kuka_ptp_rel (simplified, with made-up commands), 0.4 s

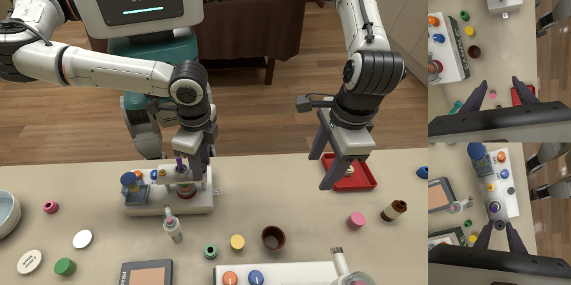R joints 93 -1 -101 72 -84 81 -164, 468 61 161, 0 0 -100, -83 56 0, 38. L joints 104 40 -115 67 106 -80 101, 573 324 197, 0 0 -100, -98 21 0, 72. Torso joints 409. Base. Camera 819 29 663, -64 13 -76, 24 97 -4

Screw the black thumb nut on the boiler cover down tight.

R: GRIP(19.8)
